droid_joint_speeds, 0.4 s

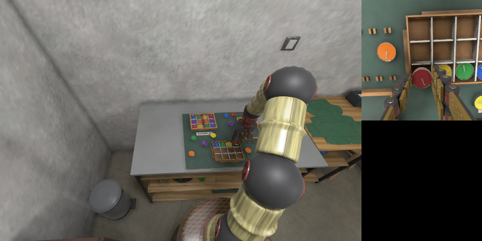R joints 39 25 32 92 1 31 -25, 463 -352 67, 0 1 -100, 27 96 1, 35. Torso joints 236. Base. Camera 50 162 943, 60 -20 -77, -31 -95 0

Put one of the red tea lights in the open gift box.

[0.00, 0.02, 0.01, -0.01, 0.00, -0.02, -0.01, 0.75, 0.000, 0.000, 0.000, 0.000]
